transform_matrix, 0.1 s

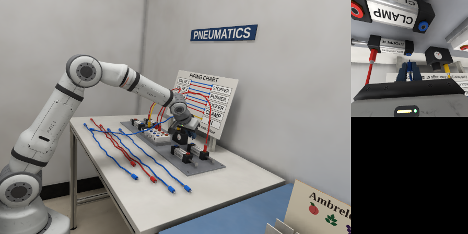R 638 -355 913, 66 -16 -74, 23 97 0, 13. Base. Camera -343 -658 1240, 90 37 -24, 40 -91 11
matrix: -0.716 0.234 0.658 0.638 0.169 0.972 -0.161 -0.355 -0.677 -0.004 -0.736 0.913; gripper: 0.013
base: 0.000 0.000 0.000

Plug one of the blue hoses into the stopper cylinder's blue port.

matrix: -0.710 0.234 0.664 0.638 0.169 0.972 -0.162 -0.356 -0.684 -0.003 -0.730 0.904; gripper: 0.000
